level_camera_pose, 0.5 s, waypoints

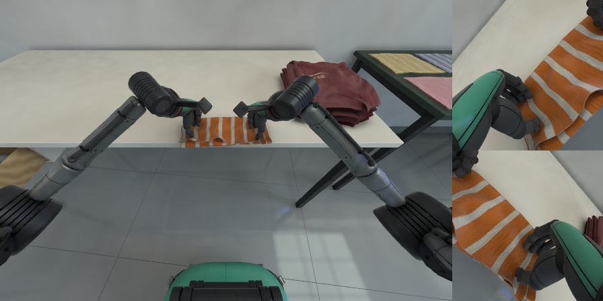R 97 355 360, 1 100 4, -21 -3 98, 36, tips 15 21 124, 21 72 125, 4 72 125, -13 73 121, -28 75 109. L -108 354 372, 0 100 3, -22 3 -97, 36, tips 15 -21 124, 21 -72 125, 4 -72 125, -12 -73 121, -27 -75 109. Base. Head 0 35. Camera 1151, 0 79 62, 100 0 0
R524589340501600504479497598036t500500500i500500500m500500500r500500500l500500500 L473589343500600503478503403036t500500500i500500500m500500500r500500500l500500500 B500500500 E500500

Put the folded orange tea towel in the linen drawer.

R524590334500600503480497598021t500509500i500494499m500497499r500493500l500493500 L473589338500600502477502403038t500502500
